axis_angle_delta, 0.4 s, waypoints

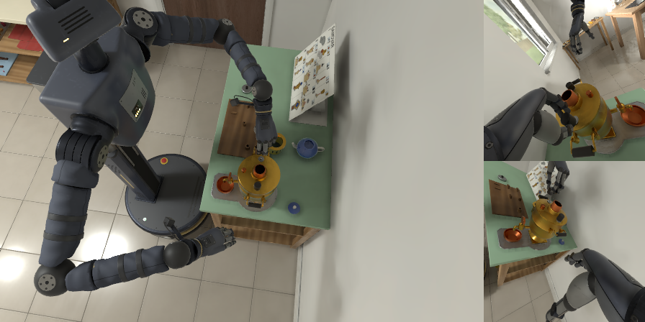R 429 -341 268, 0 0 -100, 73 68 0, 96, tips 15 -12 123, 21 106 124, 4 106 125, -13 107 122, -28 104 102. L 527 32 281, 6 -20 -98, -30 93 -21, 19, tips 15 -30 124, 24 -65 125, 6 -64 125, -10 -43 56, -22 -42 51. Base. Camera 542 -484 1313, -7 40 -92, 98 19 1

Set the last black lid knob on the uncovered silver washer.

right position: 0.0 0.0 0.0; thumb: 0.0 0.0 0.0; index: 0.0 0.0 0.0; ring: 0.0 0.0 0.0
left position: 0.9 -1.7 -0.3; rotation: -0.07 -0.06 -1.00 4.3; gripper: 0.4; thumb: 0.2 -1.9 -0.6; index: -0.2 1.1 -0.3; middle: 0.0 0.9 -0.3; ring: -0.1 0.0 0.0; little: 0.0 0.0 0.0
base: 0.0 0.0 0.0
